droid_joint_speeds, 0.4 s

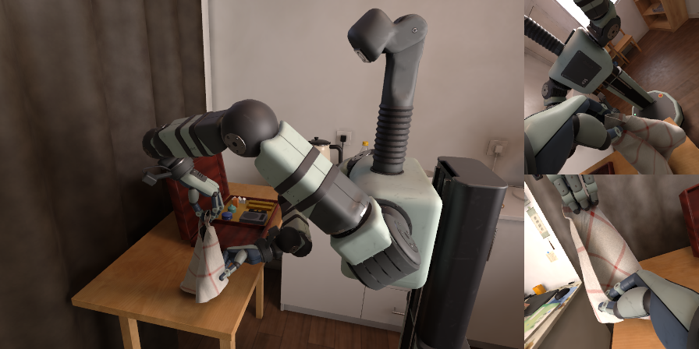R joints 59 23 68 127 -64 56 -76, 410 97 129, 26 91 -31, 96 -27 1, 0, tips 13 33 105, 18 44 106, 3 42 107, -10 38 102. L joints 137 6 29 75 -11 -99 -131, 447 86 276, -1 0 -100, 98 21 -1, 1, tips 13 -36 102, 17 -48 104, 4 -50 104, -11 -47 102. Torso joints 719. Base. Camera 147 720 637, 24 -91 -34, -97 -25 1

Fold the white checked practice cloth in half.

[0.00, 0.00, 0.00, 0.00, 0.00, 0.00, 0.00, 1.00, 0.000, 0.000, 0.000, 0.000, 0.000, 0.000, 0.000, 0.000, 0.000, 0.000, 0.000, 0.000, 0.00, 0.00, 0.00, 0.00, 0.00, 0.00, 0.00, 1.00, 0.000, 0.000, 0.000, 0.000, 0.000, 0.000, 0.000, 0.000, 0.000, 0.000, 0.000, 0.000, 0.000, 0.000, 0.000, 0.000]
